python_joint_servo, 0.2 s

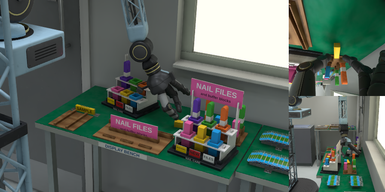R joints 0 65 -13 111 -119 19 99, 647 -248 847, 18 -49 -86, 96 27 5, 33, tips 0 -30 176, 30 125 157, 0 27 178, -30 122 159. Torso joints 717. Camera -755 -957 1605, 78 48 -41, 53 -85 2
arm.servo_j([0.005, 1.131, -0.227, 1.945, -2.082, 0.327, 1.730])
arm.gripper.move(0.033)
arm.move_thumb(0.000, -0.030, 0.176)
arm.move_index(0.030, 0.125, 0.157)
arm.move_middle(0.000, 0.027, 0.178)
arm.move_ring(-0.030, 0.122, 0.159)
torso.move(0.717)

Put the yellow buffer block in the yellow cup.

arm.servo_j([0.040, 1.137, -0.188, 1.950, -2.161, 0.380, 1.741])
arm.gripper.move(0.034)
arm.move_ring(-0.030, 0.125, 0.156)
